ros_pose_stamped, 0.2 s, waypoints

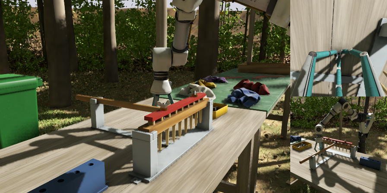R 268 -752 13, 0 0 -100, -24 97 0, 17, tips 0 -14 200, 14 8 199, -13 8 199. Base. Camera 636 206 369, -29 -93 -21, -95 30 -1
pose: {position: {x: 0.2676, y: -0.7523, z: 0.0132}, orientation: {x: -0.122, y: 0.993, z: 0.000, w: 0.000}}
gripper: {position: 0.0172}
thumb: {thumb_x: 0.0000, thumb_y: -0.0137, thumb_z: 0.1998}
index: {index_x: 0.0136, index_y: 0.0082, index_z: 0.1993}
middle: {middle_x: -0.0132, middle_y: 0.0080, middle_z: 0.1994}
base: {forward: 0.0000, left: 0.0000, turn_left: 0.000}

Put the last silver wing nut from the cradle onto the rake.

pose: {position: {x: 0.2676, y: -0.7523, z: 0.0212}, orientation: {x: -0.126, y: 0.992, z: 0.002, w: -0.002}}
gripper: {position: 0.0114}
thumb: {thumb_x: 0.0000, thumb_y: -0.0114, thumb_z: 0.1989}
index: {index_x: 0.0097, index_y: 0.0057, index_z: 0.1993}
middle: {middle_x: -0.0113, middle_y: 0.0069, middle_z: 0.1993}
base: {forward: -0.0003, left: 0.0000, turn_left: 0.000}
